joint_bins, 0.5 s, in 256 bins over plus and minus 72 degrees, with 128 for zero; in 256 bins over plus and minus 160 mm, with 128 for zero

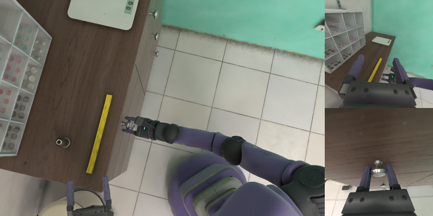R joints 46 -10 -61 36 -136 -1 -15, 474 148 67, 65 65 -39, 71 -71 0, 34. L joints 15 35 50 135 -96 75 -14, 356 275 430, 91 -41 -7, -42 -91 -5, 68. Torso joints 233. Camera 333 92 1098, 12 -8 -99, -53 -85 0

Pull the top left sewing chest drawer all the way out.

89 147 162 189 105 155 114 1 128 128 129 129 128 128 129 255 128
